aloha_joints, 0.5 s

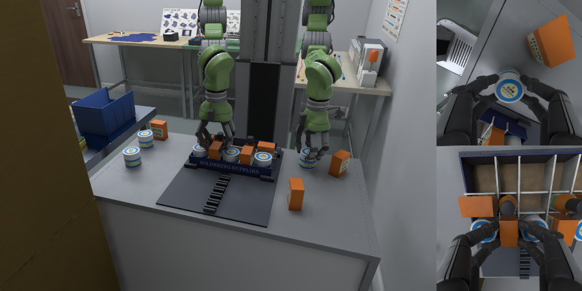R joints -19 7 36 61 131 133 60, 524 -50 75, -1 -1 -100, 0 100 -1, 26, tips 18 -22 146, 18 20 146, -18 20 146, -18 -22 146. L joints 5 -33 76 51 142 116 -14, 440 228 47, 0 0 -100, 87 50 0, 34, tips 19 25 146, 18 -25 146, -18 -25 146, -18 25 146. Torso joints 768. Base. Camera 1272 188 522, -83 -26 -50, -29 96 -1
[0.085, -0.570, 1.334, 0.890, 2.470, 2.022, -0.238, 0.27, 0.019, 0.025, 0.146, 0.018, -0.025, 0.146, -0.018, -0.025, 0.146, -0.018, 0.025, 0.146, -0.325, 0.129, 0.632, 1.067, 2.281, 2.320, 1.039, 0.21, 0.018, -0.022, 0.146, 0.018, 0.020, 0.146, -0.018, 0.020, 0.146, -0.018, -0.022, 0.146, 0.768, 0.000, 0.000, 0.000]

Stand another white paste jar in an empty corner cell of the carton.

[0.046, -0.625, 1.450, 0.935, 2.377, 2.185, -0.179, 0.15, 0.018, 0.016, 0.144, 0.018, -0.012, 0.142, -0.018, -0.013, 0.143, -0.018, 0.012, 0.142, -0.325, 0.128, 0.631, 1.068, 2.281, 2.319, 1.040, 0.26, 0.018, -0.026, 0.146, 0.018, 0.024, 0.146, -0.018, 0.024, 0.146, -0.018, -0.025, 0.146, 0.768, 0.000, 0.000, 0.000]
